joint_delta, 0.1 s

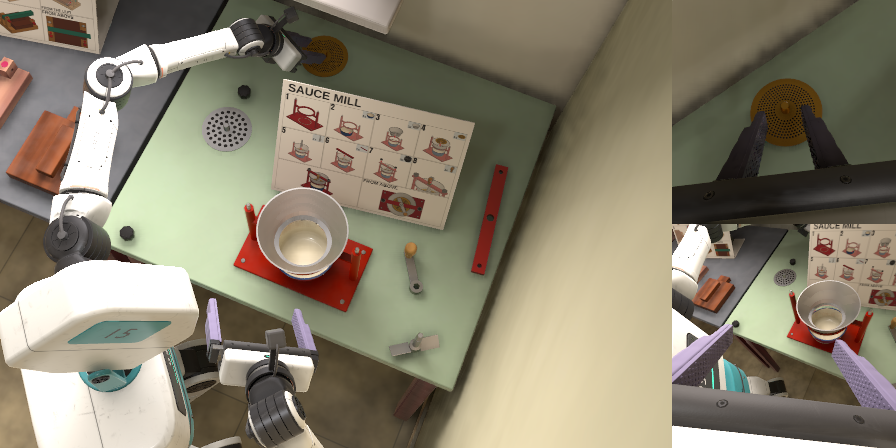R joints 88 21 -25 116 -72 101 41, 305 -5 396, 7 74 -67, 89 -35 -30, 128. L joints 102 69 -120 63 -86 36 14, 619 639 56, 61 19 -77, 30 -95 0, 44. Torso joints 303. Base. Camera 293 -339 1651, 14 33 -94, 94 -33 2

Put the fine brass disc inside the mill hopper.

R500500500500500500501500 L455463510444537476478500 B500500500
